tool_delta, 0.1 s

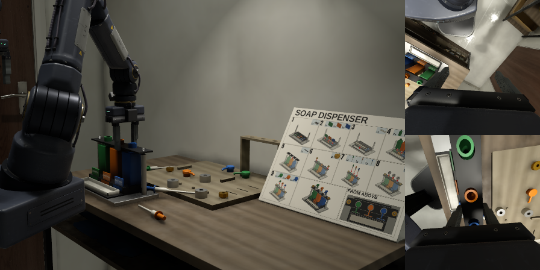R -233 264 1423, 0 100 0, 77 0 63, 47. L -642 68 1445, 0 100 0, -93 0 37, 110. Base. Camera 1192, 0 16 99, 100 0 0

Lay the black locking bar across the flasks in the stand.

R500500505500500500490 L500500500500500500500 B500500500
